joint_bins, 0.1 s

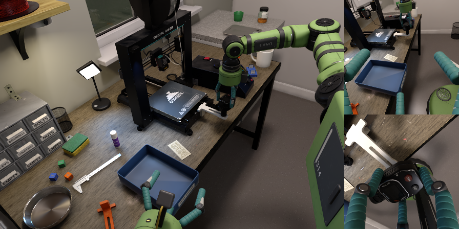R joints 40 96 -45 111 -87 84 50, 350 -461 893, 0 0 -100, -54 -84 0, 63. L joints 33 42 -18 114 -63 73 -28, 415 71 1044, -4 -97 -24, -95 -3 30, 102. Torso joints 672. Camera 316 343 1511, 25 -71 -65, -96 -27 -7

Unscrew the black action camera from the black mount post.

128 123 131 125 125 132 83 147 128 128 128 128 128 128 128 255 128
